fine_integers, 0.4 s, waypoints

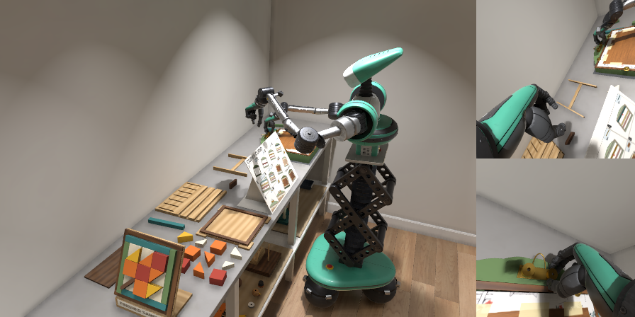R 653 -313 74, 0 1 -100, 93 -37 0, 17, tips 15 29 125, 24 62 126, 6 60 126, -10 40 65, -21 39 59. L 532 237 350, 0 0 -100, -82 57 0, 20, tips 15 -22 124, 15 -71 125, 6 -43 74, -10 -41 66, -21 -39 60. Base. Camera -193 2071 1089, 37 -82 -43, -91 -41 0
65258,-31312,7443,-25929,-17563,-93,1701,1526,2892,12454,2436,6157,12588,592,6029,12553,-971,4023,6532,-2116,3894,5883,53245,23706,34950,14589,-27809,19,1985,1518,-2246,12428,1487,-7121,12549,645,-4341,7397,-992,-4053,6573,-2098,-3869,5995,0,0,0

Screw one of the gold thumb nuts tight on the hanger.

65224,-31286,7473,-27510,-14974,-116,8,1724,4982,11754,2236,4993,12191,598,5236,12158,-965,4015,6009,-2000,3896,5517,53218,23700,34967,14590,-27810,23,1955,1536,-2280,12428,1477,-7161,12545,639,-4355,7422,-997,-4058,6505,-2071,-3860,6003,-4,1,-1
